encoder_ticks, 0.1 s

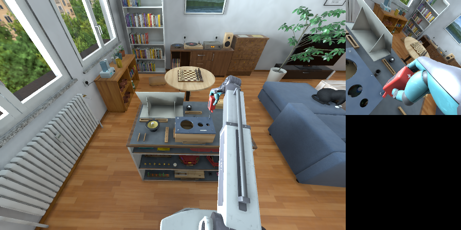R joints 13 101 182 17 -70 -31, 781 -101 319, -2 -2 -100, 96 29 -2, 36, tips 21 19 122, 23 71 123, 6 69 123, -8 29 64, -17 31 56. Torso joints 694. Base. Camera 37 173 879, 73 2 -69, 2 -100 0
2194,3199,182,2247,1252,1691,36,21,19,122,23,71,123,6,69,123,-8,29,64,-17,31,56,694,0,0,2048

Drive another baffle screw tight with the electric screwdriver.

2188,3220,181,2238,1236,1710,21,19,48,113,21,54,120,6,57,118,-8,29,63,-16,31,58,694,0,0,2048
